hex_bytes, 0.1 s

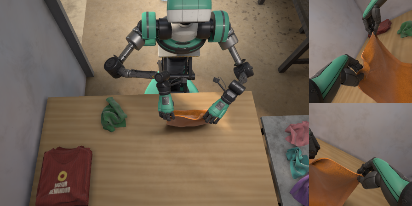R 92 1089 399, 20 95 -23, -2 -24 -97, 0, tips 14 47 121, 24 55 126, 3 54 124, -13 50 122, -28 52 109. L 287 1116 403, -16 97 -16, 69 23 69, 0, tips 16 -46 122, 23 -61 126, 4 -59 126, -13 -53 122, -27 -55 109. Base. Camera 2176, 0 92 40, 100 0 0

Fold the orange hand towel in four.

7F084686180C7FB7FEFFF8008008008008008008008008008008008008008008007BF7CE865800800800FFF800800800800800800800800800800800800800800800800800800
